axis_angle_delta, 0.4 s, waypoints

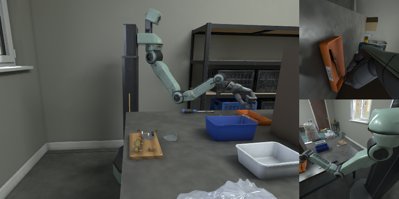R 670 -490 77, 15 -77 -62, 98 22 -3, 5, tips 19 39 148, 21 73 150, 8 52 89, -13 48 79. Base. Camera 50 -1585 361, 0 98 -22, 100 1 1

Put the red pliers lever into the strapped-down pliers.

position: -10.4 -3.0 3.7; rotation: 0.11 0.99 0.02 25.5; gripper: 0.4; thumb: 0.0 0.1 0.0; index: 0.0 0.0 0.1; middle: 0.0 0.0 0.0; ring: 0.0 0.0 0.0
base: 0.0 0.0 0.0
